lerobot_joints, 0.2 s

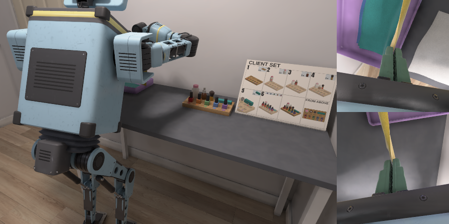R joints 117 30 -78 111 86 -100 -5, 471 -104 998, 15 -1 -99, 99 -9 15, 2. L joints 117 31 -79 107 85 -97 -21, 499 109 1000, 16 -2 -99, -98 10 -16, 2. Torso joints 405. Base. Camera -715 -590 1314, 86 24 -45, 27 -96 1
{"right_j1.pos": 117.0, "right_j2.pos": 30.2, "right_j3.pos": -78.4, "right_j4.pos": 111.2, "right_j5.pos": 85.9, "right_j6.pos": -100.3, "right_j7.pos": -5.0, "right_grip.pos": 2, "left_j1.pos": 117.4, "left_j2.pos": 31.0, "left_j3.pos": -78.7, "left_j4.pos": 106.5, "left_j5.pos": 85.4, "left_j6.pos": -97.5, "left_j7.pos": -21.0, "left_grip.pos": 2, "t1.pos": 404.8, "forward.pos": 0.0, "left.pos": 0.0, "turn_left.pos": 0.0}

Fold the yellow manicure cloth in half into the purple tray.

{"right_j1.pos": 118.4, "right_j2.pos": 26.3, "right_j3.pos": -80.5, "right_j4.pos": 104.8, "right_j5.pos": 81.4, "right_j6.pos": -98.6, "right_j7.pos": -6.3, "right_grip.pos": 0, "left_j1.pos": 118.3, "left_j2.pos": 32.4, "left_j3.pos": -80.1, "left_j4.pos": 102.0, "left_j5.pos": 82.1, "left_j6.pos": -94.2, "left_j7.pos": -27.9, "left_grip.pos": 0, "t1.pos": 404.0, "forward.pos": 0.0, "left.pos": 0.0, "turn_left.pos": 0.0}
